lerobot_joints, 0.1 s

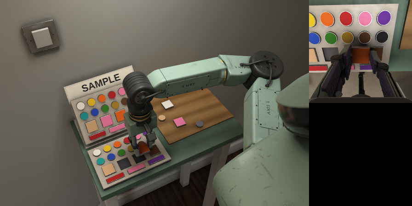R joints 48 100 -78 127 -75 93 -95, 581 107 55, 0 0 -100, -9 -100 0, 35. Torso joints 560. Base. Camera 63 354 833, 61 -35 -72, -51 -86 -1
{"j1.pos": 48.4, "j2.pos": 100.3, "j3.pos": -77.8, "j4.pos": 127.2, "j5.pos": -74.6, "j6.pos": 93.4, "j7.pos": -94.8, "grip.pos": 29, "t1.pos": 560.1, "forward.pos": 0.0, "left.pos": 0.0, "turn_left.pos": 0.0}

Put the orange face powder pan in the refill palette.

{"j1.pos": 45.7, "j2.pos": 100.2, "j3.pos": -78.8, "j4.pos": 127.4, "j5.pos": -74.9, "j6.pos": 92.6, "j7.pos": -93.5, "grip.pos": 22, "t1.pos": 560.1, "forward.pos": 0.0, "left.pos": 0.0, "turn_left.pos": 0.0}
